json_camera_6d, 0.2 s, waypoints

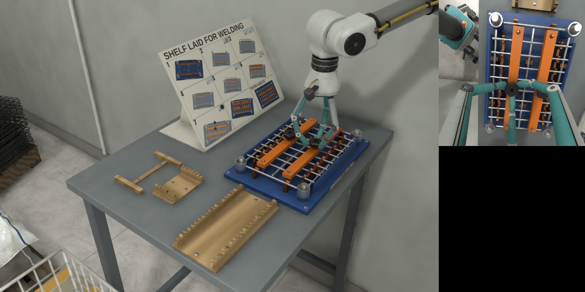R 249 -11 1038, 4 84 55, -45 -48 75, 29, tips 0 -21 199, 18 10 199, -18 11 199. Base. Camera 640, -3 -84 -55
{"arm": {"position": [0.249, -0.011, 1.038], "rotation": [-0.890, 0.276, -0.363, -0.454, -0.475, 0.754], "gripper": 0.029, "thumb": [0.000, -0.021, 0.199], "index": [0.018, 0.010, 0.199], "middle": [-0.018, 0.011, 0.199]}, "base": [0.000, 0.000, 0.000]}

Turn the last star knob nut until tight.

{"arm": {"position": [0.250, -0.011, 1.038], "rotation": [-0.990, -0.045, 0.136, 0.139, -0.544, 0.827], "gripper": 0.014, "thumb": [0.000, -0.008, 0.195], "index": [0.001, 0.002, 0.193], "middle": [-0.003, 0.001, 0.194]}, "base": [0.000, 0.000, 0.000]}
